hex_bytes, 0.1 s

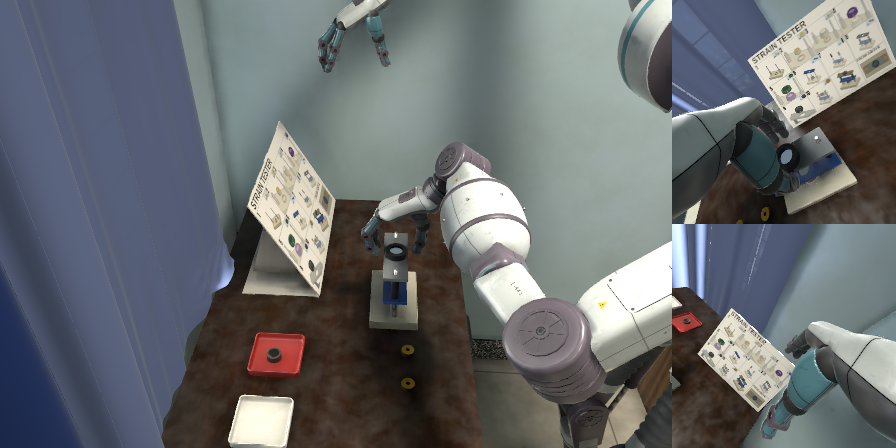R 38 507 1359, 0 100 0, -99 0 -16, 119, tips 21 -14 152, 30 130 154, 6 130 155. L 119 804 1018, -2 100 1, 100 2 -9, 68, tips 21 -14 153, 34 -102 155, 9 -103 155. Base. Camera 976, -1 59 81, 100 2 0

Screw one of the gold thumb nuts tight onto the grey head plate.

8008008008008008000008008008008008008008008008007FF8087A58008008005F0800800800800800800800800800800800800
